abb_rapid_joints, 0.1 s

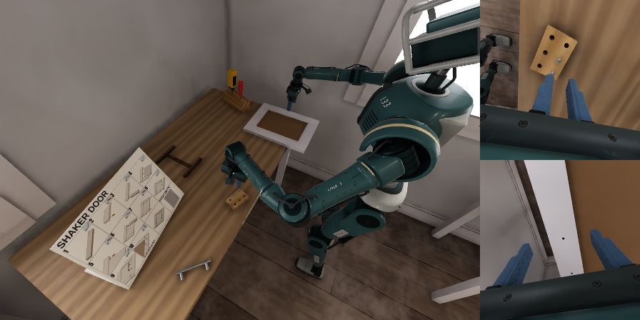R joints 51 47 -57 69 65 -84 14, 523 -379 887, 0 -1 -100, -3 100 -1, 85. L joints 50 47 -56 82 64 -88 -62, 503 318 908, 1 -2 -100, 100 0 1, 20. Torso joints 492. Base. Camera 211 807 1719, 32 -57 -75, -86 -51 2
T_ROB_R: MoveAbsJ [51.2,46.8,-56.5,69.4,64.6,-83.8,14.4], vmax, fine, tool0;
T_ROB_R: g_MoveTo 84.9;
T_ROB_L: MoveAbsJ [49.7,47.0,-55.8,82.4,64.5,-88.0,-62.4], vmax, fine, tool0;
T_ROB_L: g_MoveTo 20.0;
Set_torso [491.7];
Set_base [0.0,0.0,0.0];

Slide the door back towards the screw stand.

T_ROB_R: MoveAbsJ [49.9,45.1,-56.9,66.5,63.7,-81.3,13.4], vmax, fine, tool0;
T_ROB_L: MoveAbsJ [49.7,46.9,-55.8,82.3,64.5,-88.1,-62.5], vmax, fine, tool0;
Set_base [-0.2,0.1,0.0];
